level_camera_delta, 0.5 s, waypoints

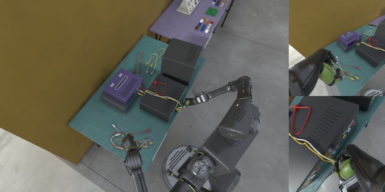R 306 1321 672, -71 55 -44, 0 62 78, 0, tips 18 38 106, 19 51 108, 7 43 72, -10 41 64, -21 39 58. L -53 972 286, 30 91 30, 70 1 -71, 11, tips 18 -28 106, 17 -66 108, 7 -43 74, -10 -40 66, -21 -40 59. Base. Camera 1391, 0 86 51, 100 0 0

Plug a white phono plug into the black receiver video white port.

R500500500500500500501t502519489i504483487m500500494r500501494l500501495 L500500500500500500501t500500500i500500500m500500500l500500500 B500500500
